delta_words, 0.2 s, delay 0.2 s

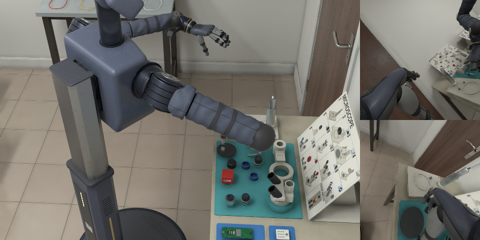R 153 1426 1476, -4 100 -9, 60 9 79, 59, tips -5 -14 119, 16 78 108, 6 43 74, -10 40 66, -22 39 59. L 123 1224 1834, 57 76 -31, -64 65 42, 96, tips 15 12 123, 21 -106 124, 4 -106 125, -13 -107 122, -28 -104 102. Base. Camera 2255, -2 66 75, 100 3 0

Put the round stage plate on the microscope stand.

R right 1 down 30 near 1 tipaway 0 open 1t500499500i500500500m500500500r500500500l500500500 L right 0 B500500500
